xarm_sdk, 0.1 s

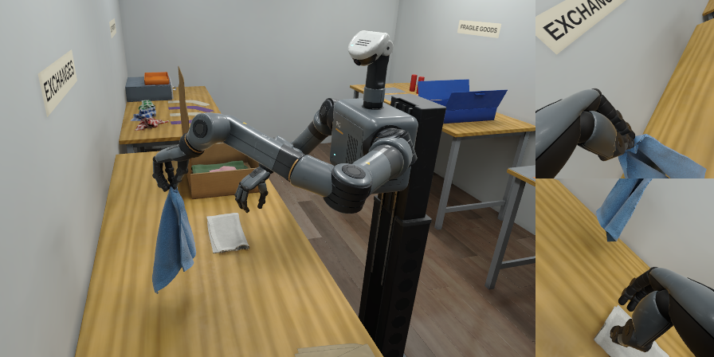R 423 -75 188, 1 2 -100, 98 19 1, 34, tips 17 21 123, 26 72 125, 6 72 124, -15 72 121. L 690 118 392, 12 -10 -99, -82 55 -16, 0, tips 17 -39 123, 23 -47 124, 6 -52 125, -13 -47 121. Base. Camera 691 1153 860, -23 -88 -41, -97 25 1
right.set_servo_cartesian([422.6, -75.2, 188.5, 179.5, -0.9, 100.8])
right.set_gripper_position(304)
right.move_thumb(17.0, 21.2, 123.4)
right.move_index(25.8, 71.9, 124.5)
right.move_middle(5.6, 72.1, 124.5)
right.move_ring(-14.8, 72.1, 121.4)
left.set_servo_cartesian([690.1, 118.5, 392.3, -171.1, -0.7, -124.0])
left.set_gripper_position(0)
left.move_thumb(16.6, -39.3, 123.1)
left.move_index(23.4, -46.7, 123.7)
left.move_middle(5.6, -51.7, 125.4)
left.move_ring(-12.6, -47.3, 121.4)
base.move(0.0, 0.0, 0.0)

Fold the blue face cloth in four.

right.set_servo_cartesian([422.3, -75.2, 188.7, 179.5, -1.0, 100.8])
right.set_gripper_position(302)
right.move_thumb(17.0, 21.1, 123.4)
right.move_index(25.6, 71.9, 124.5)
right.move_ring(-14.7, 72.1, 121.4)
left.set_servo_cartesian([690.5, 85.4, 394.2, -170.1, -0.4, -128.6])
left.move_thumb(22.0, -72.4, 106.2)
left.move_index(21.5, -28.5, 114.9)
left.move_middle(5.6, -39.4, 119.1)
left.move_ring(-13.0, -47.1, 121.3)
